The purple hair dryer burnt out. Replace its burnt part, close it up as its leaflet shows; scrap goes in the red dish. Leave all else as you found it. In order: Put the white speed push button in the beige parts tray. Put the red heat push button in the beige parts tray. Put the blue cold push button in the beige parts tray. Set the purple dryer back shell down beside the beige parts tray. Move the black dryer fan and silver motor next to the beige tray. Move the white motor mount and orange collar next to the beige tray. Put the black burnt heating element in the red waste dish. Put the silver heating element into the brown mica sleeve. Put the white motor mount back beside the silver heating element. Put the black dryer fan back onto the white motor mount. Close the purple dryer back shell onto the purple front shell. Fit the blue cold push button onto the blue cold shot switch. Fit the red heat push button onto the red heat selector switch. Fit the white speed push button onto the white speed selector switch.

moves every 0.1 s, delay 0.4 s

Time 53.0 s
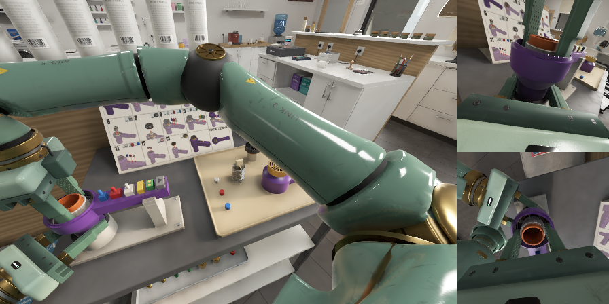C538 R428570293500600500465500594047e498516314 L431584297541508591591500459053e405592176 E458539

R500489500
R500478500
R500474500
R500478500
R500487500
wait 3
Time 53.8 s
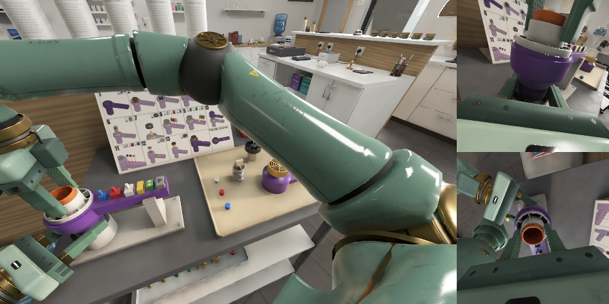C538 R428562293500600500465500594047e498512313 L431584297541508591591500459053e405592176 E458539

hold
R503487502
R508476507
R519476518
R529485527
R535496533
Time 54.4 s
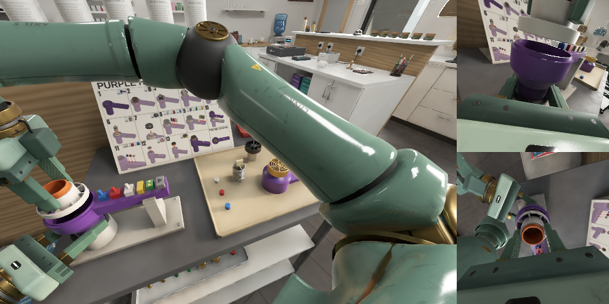C538 R428559293500600500465500594047e498510311 L431584297541508591591500459053e405592176 E458539

R537506535
R536513535
R536517534
R535520533
R535522533
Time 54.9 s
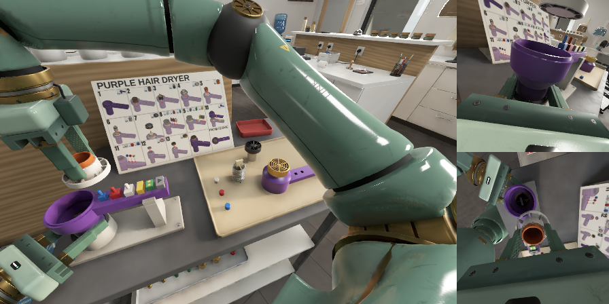C539 R439550304500600500465500594047e510504319 L431584297541508591591500459053e405592176 E458539

R534523532
R534524532
R533525531
R532526531
R531527530500500500500
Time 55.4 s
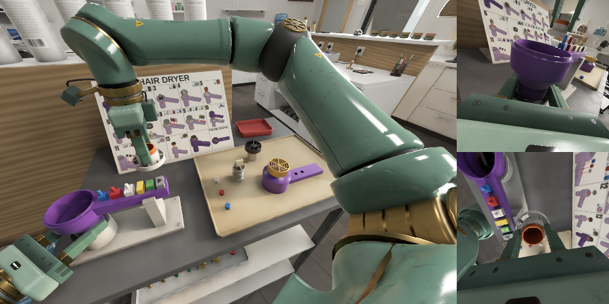C539 R458560323500600500465500594047e531510333 L431584297541508591591500459053e405592176 E458539

R531528530
R530530529
R529531527
R524529522
R517526516
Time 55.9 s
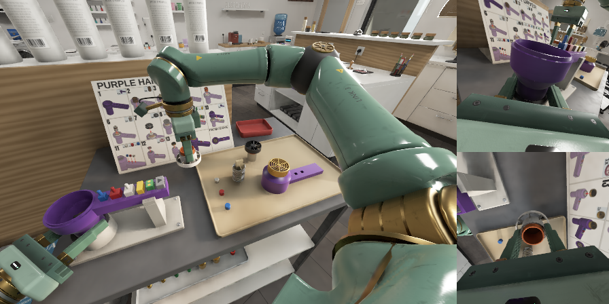C539 R476574341500600500465500594047e549518339 L431584297541508591591500459053e405592176 E458539

R509520508
R503513503
R500506501
hold
hold
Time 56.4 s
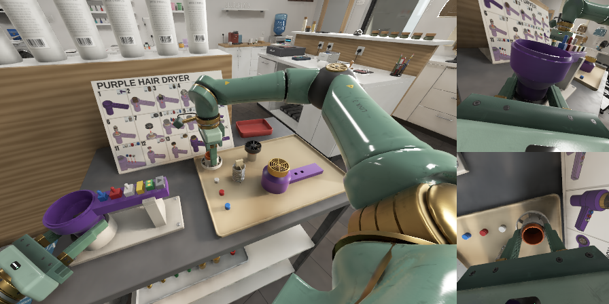C539 R489591355500600500465500594047e561527341 L431584297541508591591500459053e405592176 E458539

R500502499500500500517
hold
hold
hold
R500492500
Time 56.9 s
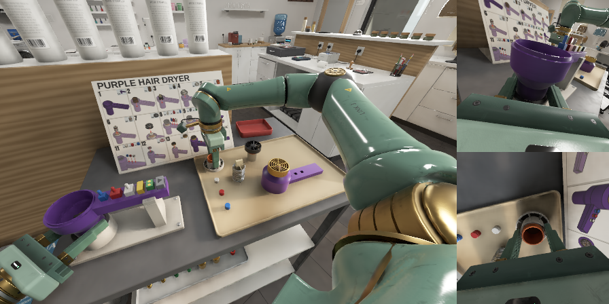C538 R490594356500600500465500594047e561529341 L431584297541508591591500459053e405592176 E458539

R499479499
R493468493500500500491
R482463483
R474464474500500500486
R470468469
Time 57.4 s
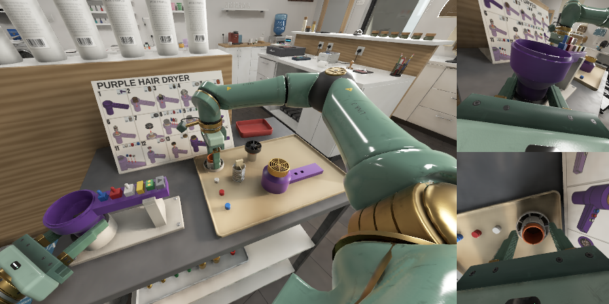C539 R490592356500600500465500594064e561528341 L431584297541508591591500459053e405592176 E458539

R467472467500500500492
R466476466
R465478466500500500493
R464479466
R464481464499500500493
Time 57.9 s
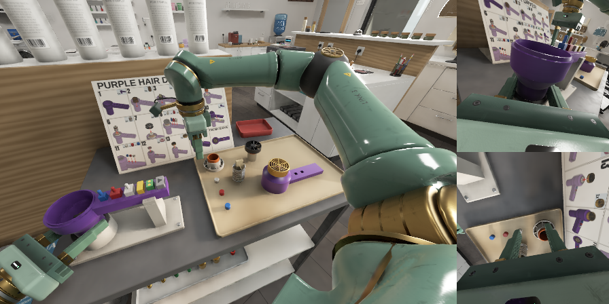C538 R478574343500600500465500594041e553520340 L431584297541508591591500459053e405592176 E458539

R464483463
R463484464500500500493
R462486463
R462489463
R462491463
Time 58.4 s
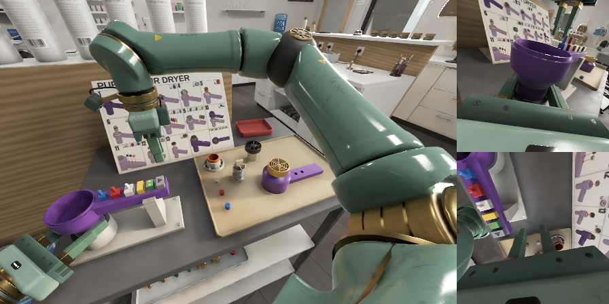C538 R459562324500600500465500594027e533512335 L431584297541508591591500459053e405592176 E458539

R463496463
R464504465
R472512473
R484518485
R494517495
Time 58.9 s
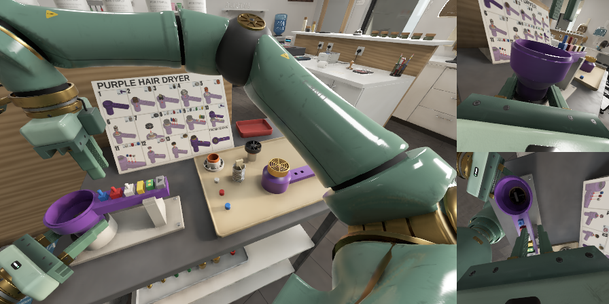C538 R438556303501600500465500594020e510508322 L431584297541508591591500459053e405592176 E458539

R498508499
hold
hold
R501500500
hold
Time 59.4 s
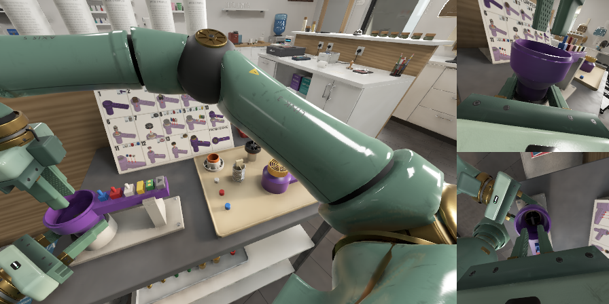C539 R428563292501600500465500594020e498512312 L431584297541508591591500459053e405592176 E458539

hold
R500511500
R500522500
R500527500
R501527500
R501522500
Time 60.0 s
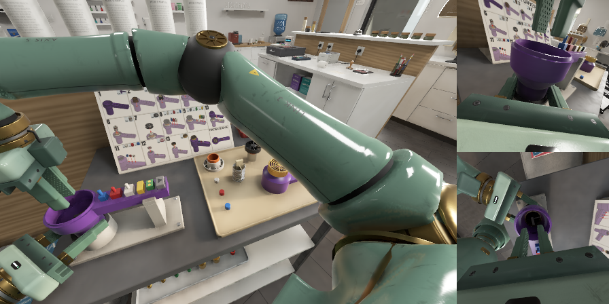C538 R428563292500600500465500594020e498512313 L431584297541508591591500459053e405592176 E458539

R501515499
R500508499
hold
hold
R501499500500501500480
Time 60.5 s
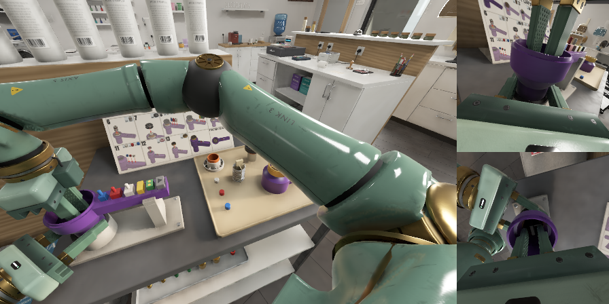C539 R428576293501600500465500594020e497519315 L431584297541508591591500459053e405592176 E458539

hold
hold
hold
hold
hold
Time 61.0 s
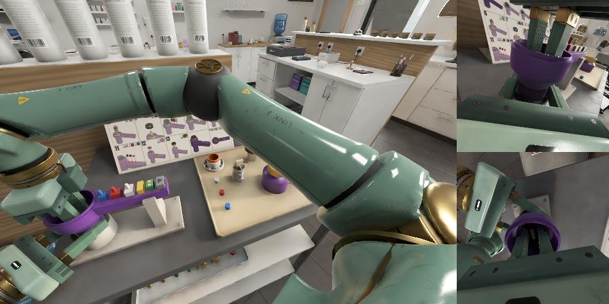C538 R428578292500600500465500594009e497521316 L431584297541508591591500459053e405592176 E458539

R500487500
R500473500
R500462500
R500457500
R500454500
R500456499
R500464500
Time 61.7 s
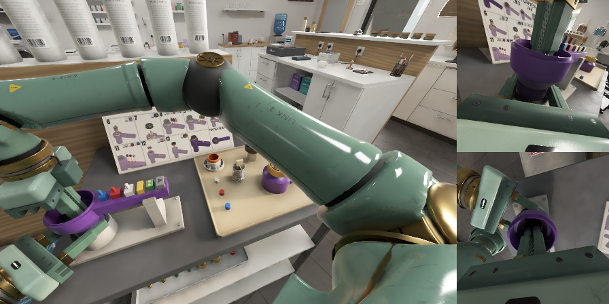C538 R428573293500600500466500594005e497517315 L431584297541508591591500459053e405592176 E458539

R500474500
R500486500
hold
hold
hold
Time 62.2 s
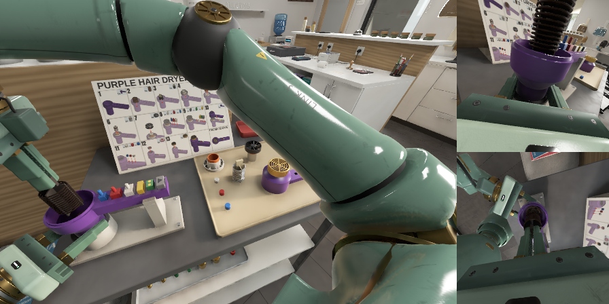C538 R428550293500600500466500594005e498505308 L431584297541508591591500459053e405592176 E458539

hold
R507491507
R515483516
R526481527
R533485534501500500500
R536489538
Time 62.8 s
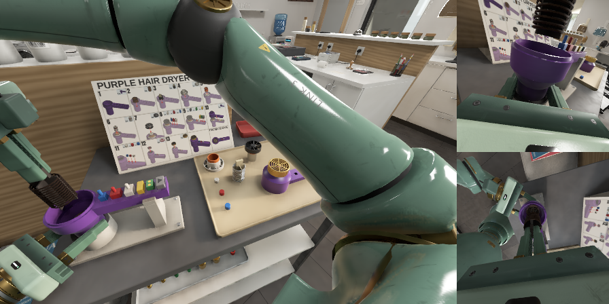C538 R428546293500600500466500594005e498503307 L431584297541508591591500459053e405592176 E458539

R537493539
R537495539
R538496539
R538497540501499500500
R537498540
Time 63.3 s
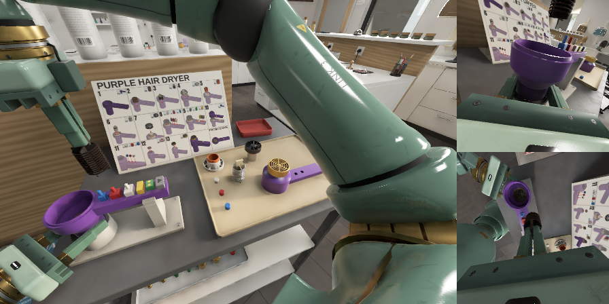C539 R442539308500600501466499594005e513498317 L431584297541508591591500459053e405592176 E458539

R537499540
R537500540
R538501540501500499500
R537501539
R537502539
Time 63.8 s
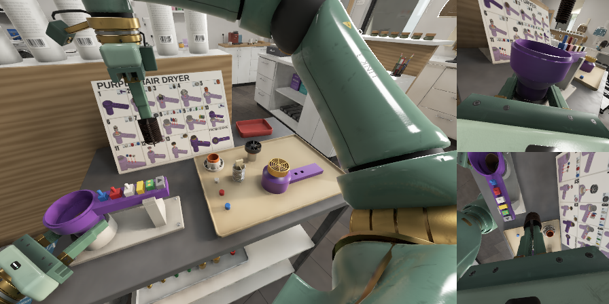C539 R462537330499600501465498594005e534497327 L431584297541508591591500459053e405592176 E458539

R537503540
R537504540501500500500
R537505539
R536506539
R536506540
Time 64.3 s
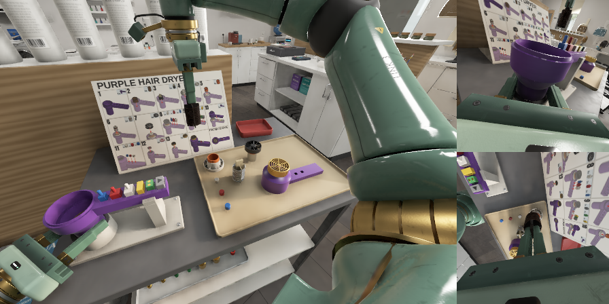C538 R482537352500600502465498594005e550499331 L431584297541508591591500459053e405592176 E458539

R536507540502500500500
R536509539
R536511539
R536512539
R536515539
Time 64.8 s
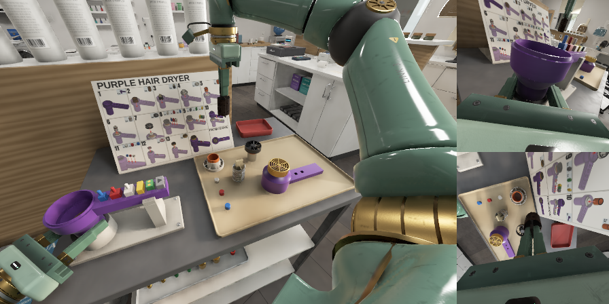C539 R502540374499600502465498594005e560503333 L431584297541508591591500459053e405592176 E458539

R535517538
R533521537502500499500
R531526535
R525535527
R516541518
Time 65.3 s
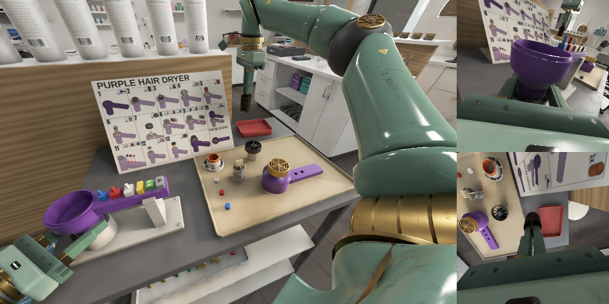C538 R522547396499600503465497593005e562508335 L431584297541508591591500459053e405592176 E458539

R508537510
R502528503
R500515500
hold
hold
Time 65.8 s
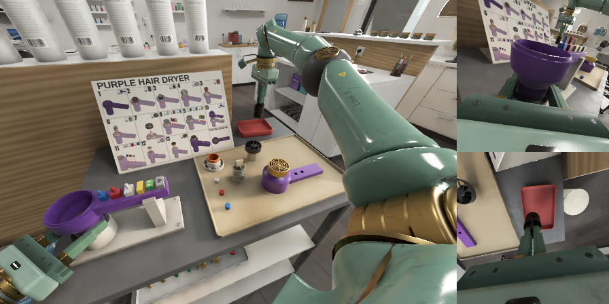C539 R536564411500600504464496593005e554520340 L431584297541508591591500459053e405592176 E458539

hold
R500508500
R500516500
R500518499
R500516499
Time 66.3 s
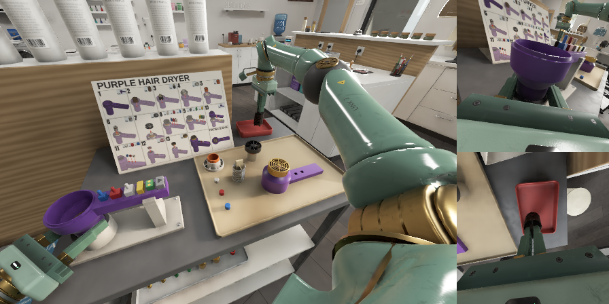C538 R537572413500600505465495593005e557524340 L431584297541508591591500459053e405592176 E458539

R500512499
R500509500e503508500
R500505500
hold
hold
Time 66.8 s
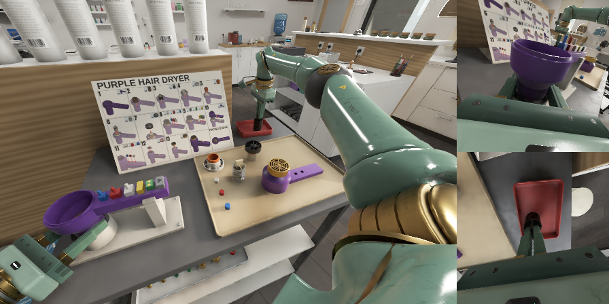C539 R537580413500600505464496593005e559527341 L431584297541508591591500459053e405592176 E458539

R501502500500500500525
hold
hold
hold
R500492499
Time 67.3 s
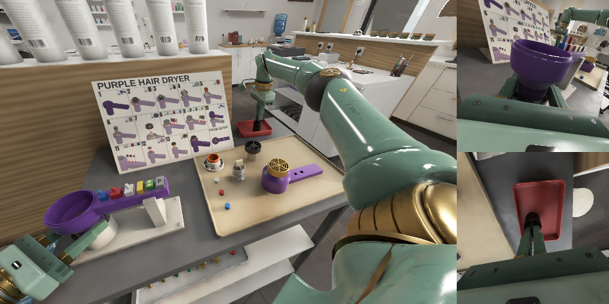C538 R536581413500600505464495593005e560529341 L431584297541508591591500459053e405592176 E458539

R500481500
R498472495
R495469486499500500503
R492471474499500500497
R487478462499500500500
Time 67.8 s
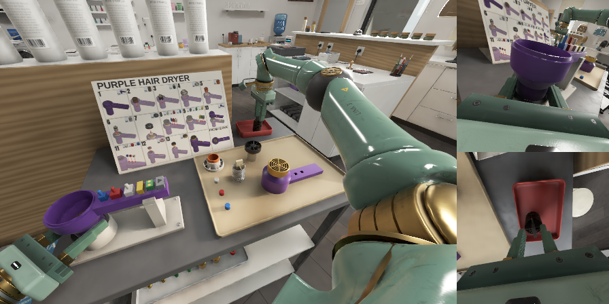C539 R537580413499600505464495593030e560528341 L431584297541508591591500459053e405592176 E458539

R484485455
R483490451498501500500
R483494450
R483496451498500500500
R483497451498500500496
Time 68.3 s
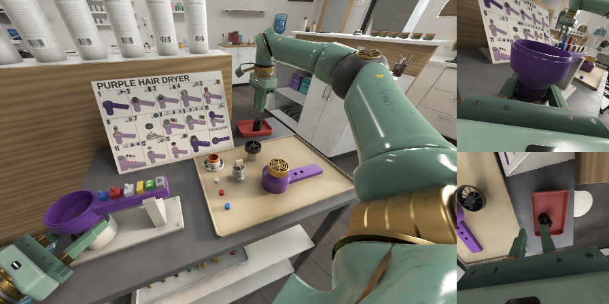C538 R532565400500600505465496593027e570520338 L431584297541508591591500459053e405592176 E458539

R484499451497500500500
R483500450
R483502450498501500500
R483504451498501500500
R484507451
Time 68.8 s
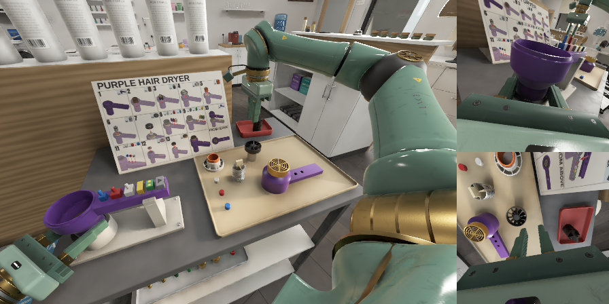C538 R523563373500600503465497594023e583520333 L431584297541508591591500459053e405592176 E458539

R485510456498500500503
R488512464
R492516476499500500496
R497519489
R499516497
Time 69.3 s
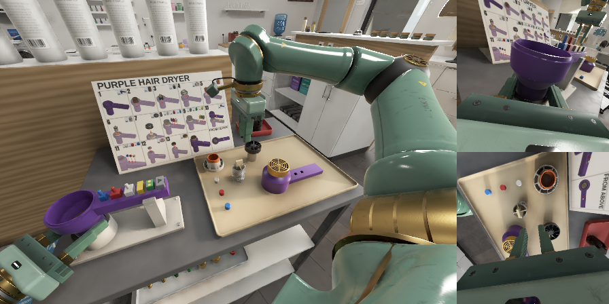C538 R514565347500600502466499594023e585522333 L431584297541508591591500459053e405592176 E458539

R500508499499500501500
hold
hold
hold
hold
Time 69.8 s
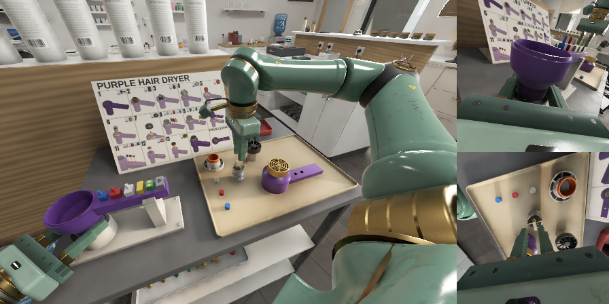C539 R512573339501600500466500594022e584524334 L431584297541508591591500459053e405592176 E458539

hold
R500509503500499500500
R500517505
R501519504
R501515501
R500508499e500500501
R500502499e500498501
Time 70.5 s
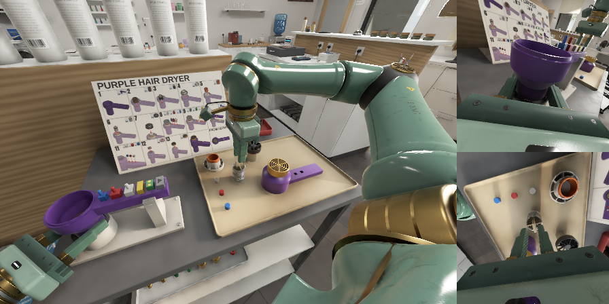C538 R511577340500600500465500594022e584526334 L431584297541508591591500459053e405592176 E458539

R500500500e500499501
R500500500500500500478e500500500
Re500500501
hold
hold
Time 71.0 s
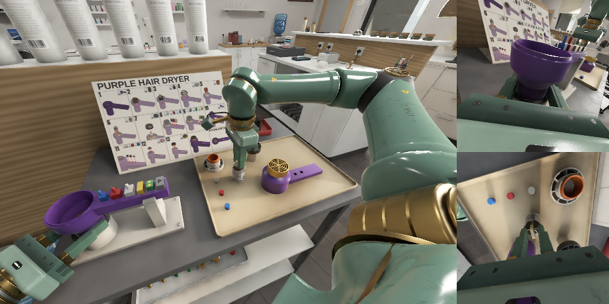C538 R511582340500600500465500594022e584527334 L431584297541508591591500459053e405592176 E458539

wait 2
R500487500
R500476500
R500473500
R500478500
R500487500
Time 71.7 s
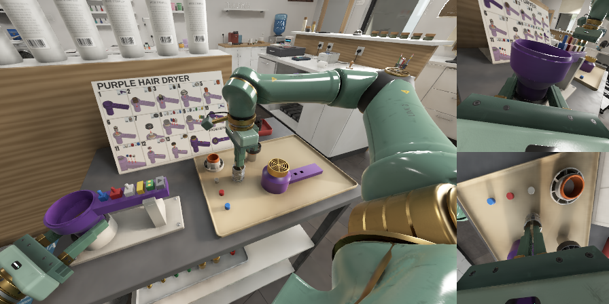C538 R512581340500600500465500594005e584527334 L431584297541508591591500459053e405592176 E458539

hold
R500499500
hold
R499498499
R493490496
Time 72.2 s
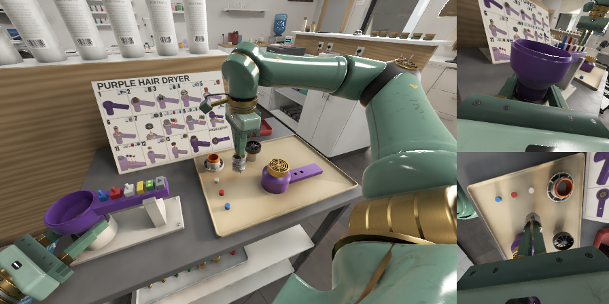C538 R511571340500600500465500594005e584523334 L431584297541508591591500459053e405592176 E458539

R486480492
R475474486e477478503
R467472482e467476504
R462473480e462477503
R461475478
R460476478
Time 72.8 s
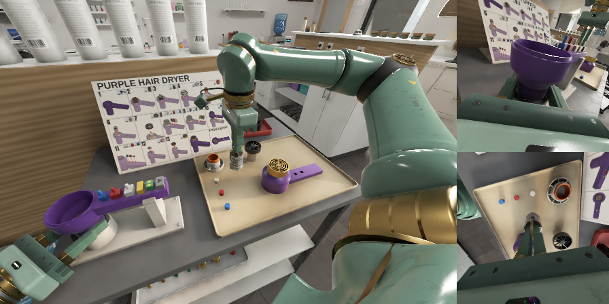C538 R508566338500600500465500594005e581521334 L431584297541508591591500459053e405592176 E458539

R460477478
R459478478
R459480477
R458481477
R457482477
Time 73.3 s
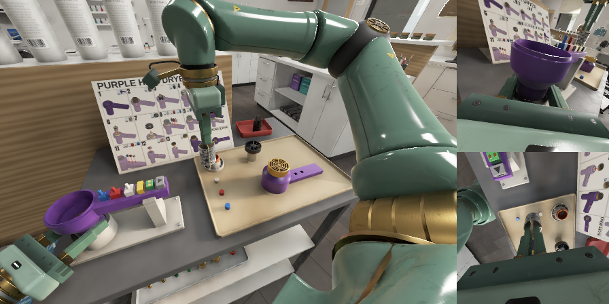C538 R488552327500600500465500594005e560508335 L431584297541508591591500459053e405592176 E458539

R457484477
R456486477
R456489477
R455492476
R455497476
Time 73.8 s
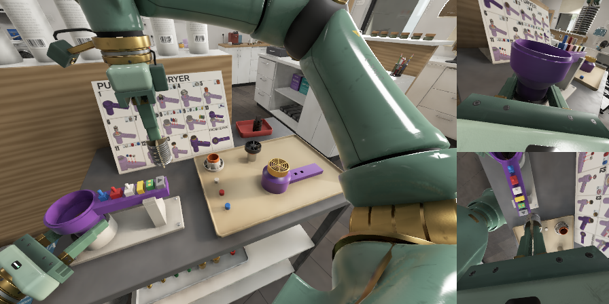C538 R465541314501600500465501594005e535499329 L431584297541508591591500459053e405592176 E458539

R456504477
R461516480
R469527484
R482529491
R493524498
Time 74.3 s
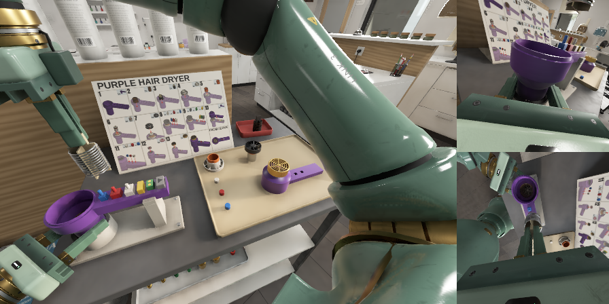C538 R441536300501600499465501594005e511496314 L431584297541508591591500459053e405592176 E458539

R499514501
hold
hold
hold
R501512500
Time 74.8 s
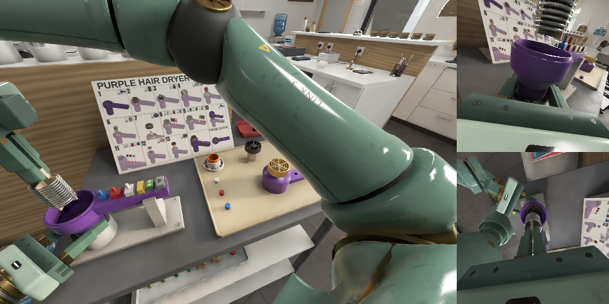C539 R428548292500600500465500594005e498503307 L431584297541508591591500459053e405592176 E458539

R501525500
R500529500
R500525500
R501518499
R501515499
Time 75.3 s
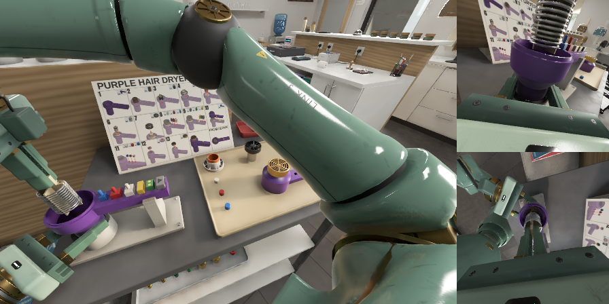C538 R428553292500600500465500594005e498505309 L431584297541508591591500459053e405592176 E458539

R500520500
R500527500
R500528499
R501525499
R501519500
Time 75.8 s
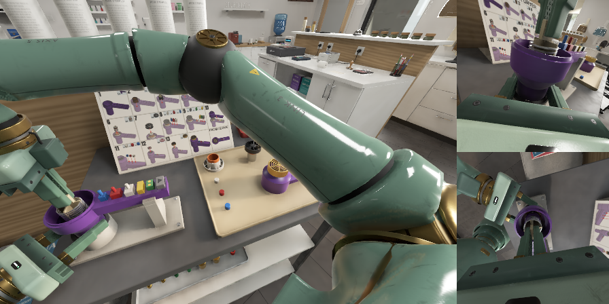C538 R428565292500600500465500594005e498512313 L431584297541508591591500459053e405592176 E458539

R500512500
hold
R500501499
hold
R501500500
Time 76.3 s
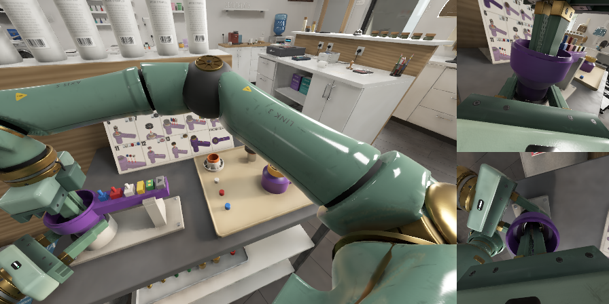C539 R428578293500600500465500594005e497519315 L431584297541508591591500459053e405592176 E458539

hold
R500500500500499499515
R500500500500500499513
R500500500500500500500
hold
R500498499
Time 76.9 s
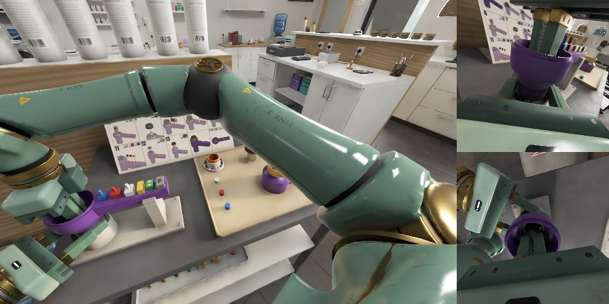C538 R428579292500600500465500594005e497520316 L431584297541508591591500459053e405592176 E458539

R500487499
R500474500
R501462501
R503456502500500500507
R512462511
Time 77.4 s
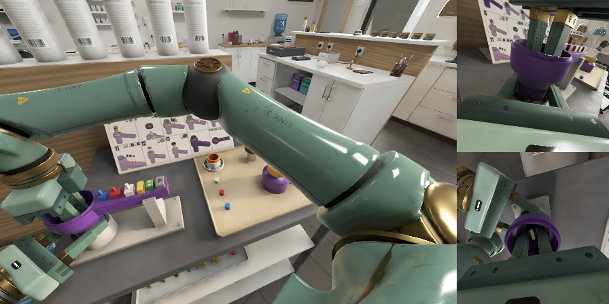C538 R428578292500600500464500593018e497520315 L431584297541508591591500459053e405592176 E458539

R522473521500500500508
R531485531
R537495536500500499508
R539502538
R540505538500500500508
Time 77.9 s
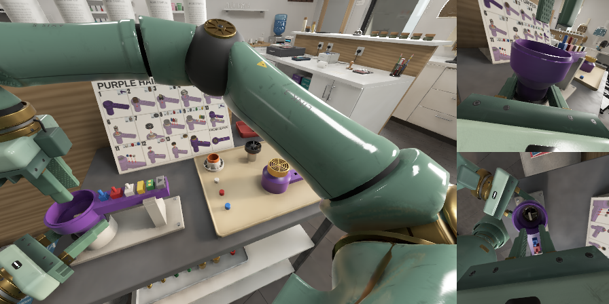C538 R433557298500600500464500593034e503508316 L431584297541508591591500459053e405592176 E458539

R539508538
R539511538500500499508
R539513537
R538514537500500499507
R538516537
